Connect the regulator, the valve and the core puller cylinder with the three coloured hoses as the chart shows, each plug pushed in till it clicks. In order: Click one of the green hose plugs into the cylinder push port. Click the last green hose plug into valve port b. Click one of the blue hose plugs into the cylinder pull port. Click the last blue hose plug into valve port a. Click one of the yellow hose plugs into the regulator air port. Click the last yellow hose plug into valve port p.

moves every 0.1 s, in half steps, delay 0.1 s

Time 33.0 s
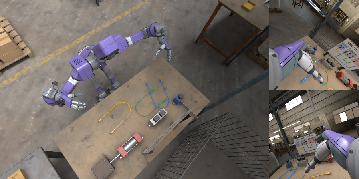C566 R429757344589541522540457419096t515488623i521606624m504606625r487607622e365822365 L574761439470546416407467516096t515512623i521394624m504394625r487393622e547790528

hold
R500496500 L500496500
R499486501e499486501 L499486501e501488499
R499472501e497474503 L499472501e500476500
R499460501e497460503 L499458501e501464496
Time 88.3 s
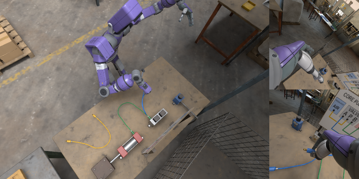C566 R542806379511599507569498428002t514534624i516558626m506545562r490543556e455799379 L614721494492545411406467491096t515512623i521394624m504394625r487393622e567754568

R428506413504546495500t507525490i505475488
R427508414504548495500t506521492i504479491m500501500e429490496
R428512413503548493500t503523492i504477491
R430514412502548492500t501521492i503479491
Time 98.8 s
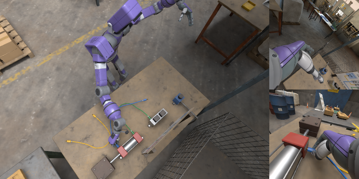C566 R487837278526591469424499435000t513540622i515563626m506544565r490542557e456794375 L614721494492545411406467491096t515512623i521394624m504394625r487393622e567754568

R527504490t509539475i512450467m500501498r500501499
R523504488
R517504487
hold
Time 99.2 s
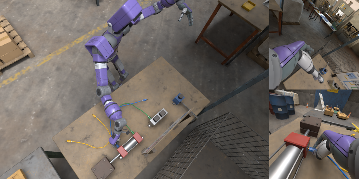C566 R488837278525592469424499435000t509543621i515565626m507545562r490543556e458793375 L613721495492545411406467491096t515512623i521394624m504394625r487393622e567754568

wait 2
R521506492
R525506494
R528506496
R528506496
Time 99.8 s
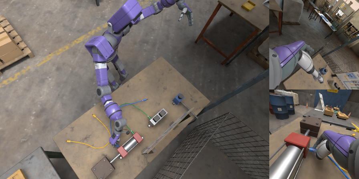C566 R488837278525592469423499436000t508544620i515566626m507545562r490543556e458793375 L613721495492545411406467491096t515512623i521394624m504394625r487393622e567754568

R528506499t512534477
R527506497
hold
Rt512530480
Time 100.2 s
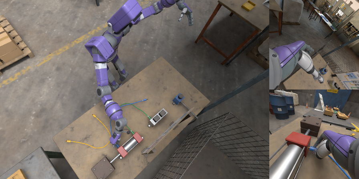C566 R489837278525591468423499436000t509548618i514570626m507545562r490543556e459794375 L613721494492545411406467491096t515512623i521394624m504394625r487393622e567754568

R523504495
hold
Rt508522487i509453479
R517504494t503507497i503482497
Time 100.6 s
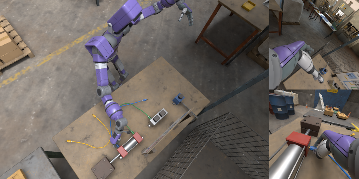C566 R490837279525592468423499436000t510550618i514571626m507545562r490543556e459794375 L613721495492545411406467491096t515512623i521394624m504394625r487393622e567754568

R510504494t500499500i500499500
R507506496t500499500i500501500
R501506497t501499500i500502500
R493504497t501499500i500500499
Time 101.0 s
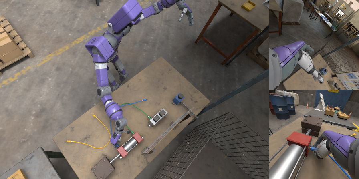C566 R490837278527591468424499434000t509548618i514574627m506545562r490543556e458794375 L614721494492545411406467491096t515512623i521394624m504394625r487393622e567754568

R489504498t501499500
R487504499
R485504498i500499500
R483504499i500498500
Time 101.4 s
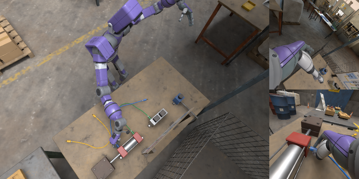C566 R489837278527591469425500434001t511543620i514573626m506545562r490543556e456795375 L614722494492545411406467491096t515512623i521394624m504394625r487393622e567754568

R482504497t498504498i500496501
R480504498t497506497i500496501
R480504498t496508495i500497500
Rt496511494
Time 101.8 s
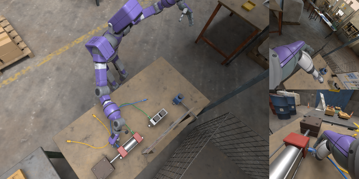C566 R487837278528591469425500434003t513539621i514570627m507545562r490543556e454795376 L614722494492545411406467491096t515512623i521394624m504394625r487393622e567754568

Rt496514493
Rt496516492
Rt496518492
Rt501497502i501494499m500498512r500497510
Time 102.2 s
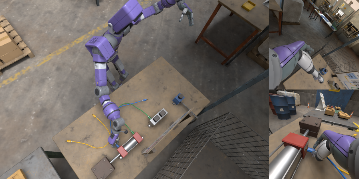C566 R486837278528591469425500434002t512540620i514568626m507545562r490543556e454795376 L614722494492545411406467491096t515512623i521394624m504394625r487393622e567754568

R486504497t503491504i501492499
R486506497t503490504
Ri501495500
R497506499501500502500i500496500
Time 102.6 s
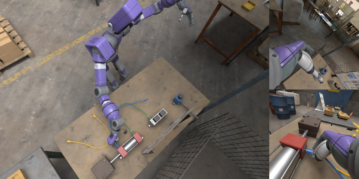C566 R484837278527591469425500434007t516530624i515561625m507543574r490540565e453795376 L614721494492545411406467491096t515512623i521394624m504394625r487393622e567754568

Ri500496500
Ri500495500
Ri501496500
Ri501495500
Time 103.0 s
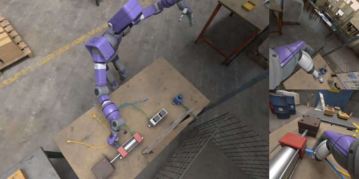C566 R484837278527591469425500434008t515527625i516557625m507543574r490540566e453795376 L614722494492545411406467491096t515512623i521394624m504394625r487393622e567754568

Rt501512497i502491497m500500499
Rt503531488i505474486m500500497r500501498
R502502499t506546476i509461472r500500497
R506502498t507549472i510458468m500500497r500500497
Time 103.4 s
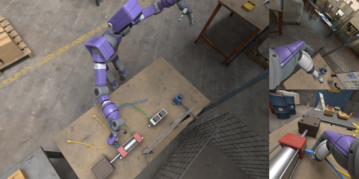C566 R484837278527591469425500434005t515529624i517554625m507543572r490540565e453795376 L614721494492545411406467491096t515512623i521394624m504394625r487393622e567754568

R510500496m500500497r500500497
R515500493m500500497r500500497
R518500491t508545474i511456467m500500497r500500497
R521500489t508544475m500500497r500501497
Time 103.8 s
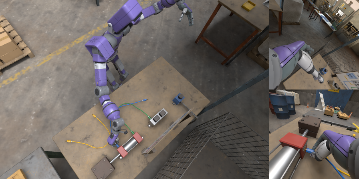C566 R485837278526592469425500434002t514533623i516557625m507543569r490540561e455794375 L614721494492545411406467491096t515512623i521394624m504394625r487393622e567754568

R523500488
R522500486t509543475i511454468m500500497r500501498
R522500486
Ri511453467m500500497r500501498
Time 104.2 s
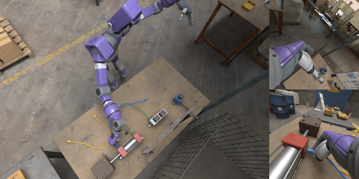C566 R486837277526592469424500435001t509535622i516559626m507543566r490541558e457793375 L613721495492545411406467491096t515512623i521394624m504394625r487393622e567754568

R517502487
hold
Rt513541476m500502499r500501499
hold
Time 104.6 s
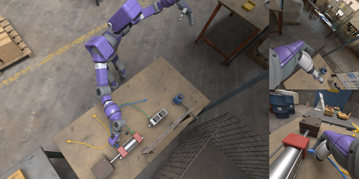C566 R487837277525592469424500435001t507536622i516559626m507545563r490543556e458793374 L614721495492545411406467491096t515512623i521394624m504394625r487393622e567754568

hold
R515502486
R513502483
R512502481
R510502482
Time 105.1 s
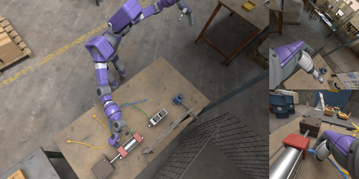C566 R487837276526592470424500435001t505536622i516558625m507545563r490543556e458792374 L614721495492545411406467491096t515512623i521394624m504394625r487393622e567754568

R507502481
R506504480
hold
hold
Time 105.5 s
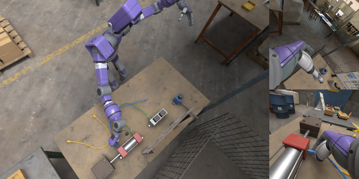C566 R487837276526592470424500435002t505534622i516557625m507545563r490543556e459792374 L614721495492545411406467491096t515512623i521394624m504394625r487393622e567754568

hold
R514504489
R520504494
R525504498
R528504503
